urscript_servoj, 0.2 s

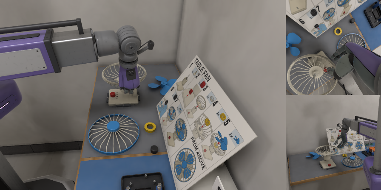R joints -32 92 85 15 -91 87, 495 389 171, -44 66 -61, 38 -48 -79, 33, tips 15 23 122, 21 71 123, 5 70 123, -12 69 119, -28 68 108. Torso joints 709. Camera 717 -220 596, -21 77 -61, 96 27 1
servoj([-0.5616, 1.6099, 0.085, 0.2686, -1.5867, 1.5193])
rq_move(165)
set_thumb([0.015, 0.023, 0.122])
set_index([0.021, 0.071, 0.123])
set_middle([0.005, 0.070, 0.123])
set_ring([-0.012, 0.069, 0.119])
set_little([-0.028, 0.068, 0.108])
set_torso([0.709])

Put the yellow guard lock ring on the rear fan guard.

servoj([-0.5813, 1.6622, 0.094, 0.1329, -1.6379, 1.5003])
rq_move(160)
set_thumb([0.015, 0.022, 0.122])
set_index([0.021, 0.072, 0.123])
set_middle([0.005, 0.072, 0.123])
set_ring([-0.012, 0.072, 0.119])
set_little([-0.027, 0.074, 0.108])
